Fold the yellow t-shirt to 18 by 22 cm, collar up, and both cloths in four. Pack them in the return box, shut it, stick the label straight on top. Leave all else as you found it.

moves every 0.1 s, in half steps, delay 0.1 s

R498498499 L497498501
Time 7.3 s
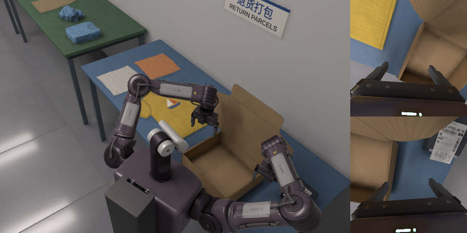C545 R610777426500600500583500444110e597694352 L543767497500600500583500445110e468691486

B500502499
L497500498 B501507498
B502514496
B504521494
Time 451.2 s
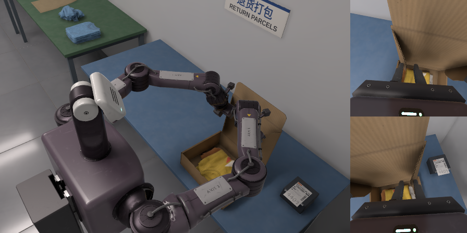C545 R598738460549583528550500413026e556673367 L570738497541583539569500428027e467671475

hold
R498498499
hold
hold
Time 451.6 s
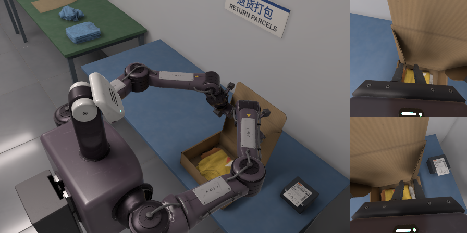C545 R598738460549583528550500413026e556673367 L570738497541583539569500428027e467672475

hold
R499498494500500500497 L494498501500500500497
R502498489499498502500 L491498503499502502500
R505498486 L486498507
R507498483499496502500 L483498510499502502500
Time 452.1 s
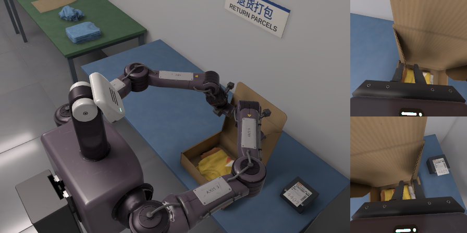C545 R598738459548583528550500414026e556673366 L569738498540583538569500428027e467671475

R507498478498496503500 L480498515496504502500
R510500475498496506500 L479498517495504504500
R511500476498494506500 L478500519497504505500
R511500476498494503500 L478500519498504503500
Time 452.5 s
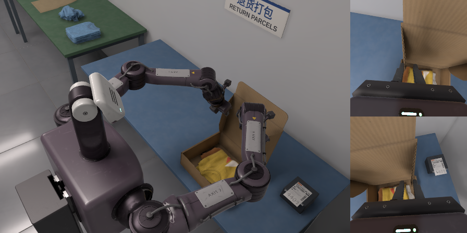C545 R600738455545585528553500415023e558673362 L565738501540585535567500426024e463671478

R511498476498496503500 L480498515498502503500
R508498481498496503500 L482498512498502503497
R505498486 L484498509
R502498489499498502500 L487498505499502502500
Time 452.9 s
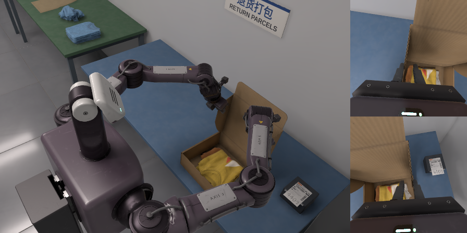C545 R603738451541587528556500417023e560673358 L561738505538587533565500424024e461671479

R500498493
hold
hold
hold
hold
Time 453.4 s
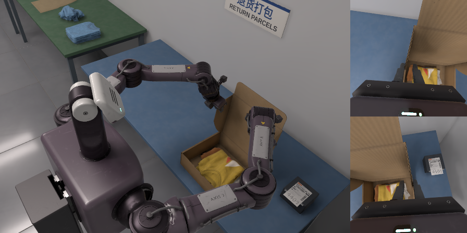C545 R604738450541587528557500417023e561673357 L560738507537587532565500424021e460671480

hold
hold
L497498498
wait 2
R497498498500500500497 L497498498498500499497
hold
L497500498500500500500
R497498498500500500497
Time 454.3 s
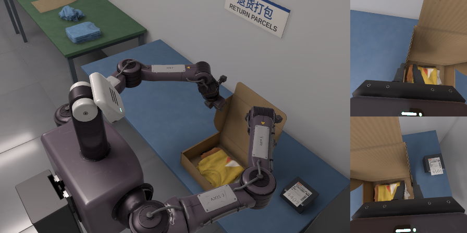C545 R604738450541587528557500417020e561673357 L560738507538587532565500424020e459671480

L497498498500500500497
R498498496500500500497
L497498498500500500497
R497498498501500498497
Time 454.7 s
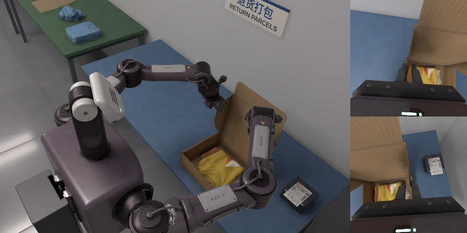C545 R604738449540587528557500417014e561673357 L560738507537587532565500424012e459671480

L498498496500500500497
R498498496500500500497
R499498497 L497498498501500498497
R498498499500500500497
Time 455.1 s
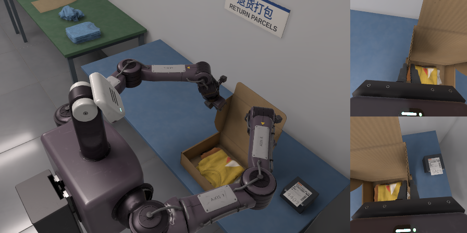C545 R604738449541587528557500418007e561673357 L560738506537587532565500424004e459671480

L497498498500500500497
hold
hold
L498498499500500500507
hold
